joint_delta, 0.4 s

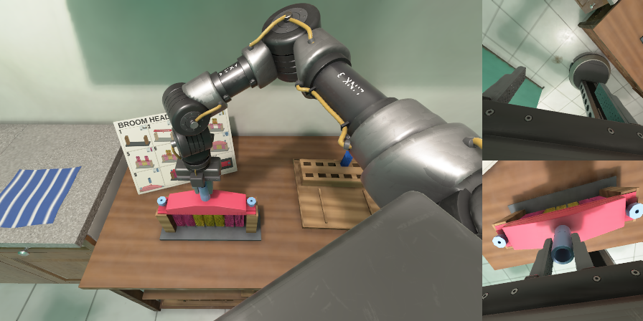R joints 95 16 -115 103 -66 0 27, 488 -127 244, 0 0 -100, -51 -86 0, 28. L joints -23 128 22 114 -69 28 135, 420 473 477, 0 0 -100, 0 -100 0, 110. Torso joints 917. Base. Head -30 50. Camera 117 -38 809, 56 -32 -77, -50 -87 0

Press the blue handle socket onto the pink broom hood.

R499502500500500500497522 L500500500501500499501500 B500500500
